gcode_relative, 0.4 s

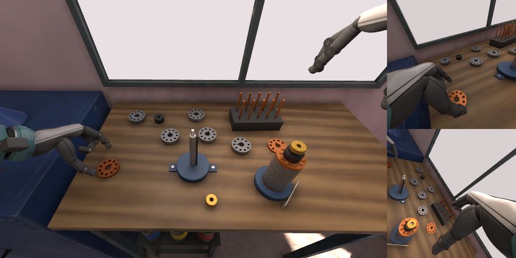R 437 -245 1124, 0 0 -100, 91 42 0, 96, tips 15 -12 123, 21 106 124, 4 106 125. L 432 245 908, -8 -51 -85, -100 5 7, 47, tips 15 -4 124, 15 -89 125, 6 -44 74. Base. Head 1 46. Camera 189 1 1267, 69 1 -72, 2 -100 0

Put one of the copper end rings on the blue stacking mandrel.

T2 G91 G1 X0.9 Y0.0 Z-21.8 A0.0 B0.0 C0.0 S46.9
